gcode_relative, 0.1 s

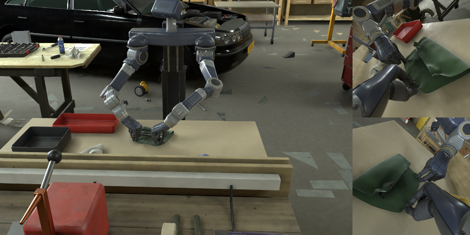R 536 -170 837, 2 -1 -100, 23 97 0, 0, tips 15 37 125, 17 50 125, 6 44 65, -10 41 57, -21 41 53. L 567 -39 838, 1 -5 -100, 23 97 -5, 0, tips 15 -39 125, 27 -48 125, 6 -50 125, -10 -41 58, -21 -41 52. Base. Camera 2179 151 1744, -90 -5 -43, -6 100 -1

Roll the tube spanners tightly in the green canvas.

T1 G91 G1 X-1.8 Y0.3 Z7.0 A-0.6 B-2.1 C-0.1 S0.0
T1 M100 (middle) 0.0 1.0 -0.9
T1 M100 (ring) -0.9 0.8 -0.4
T2 G91 G1 X-2.4 Y1.0 Z6.3 A-0.6 B-2.0 C0.1 S0.0
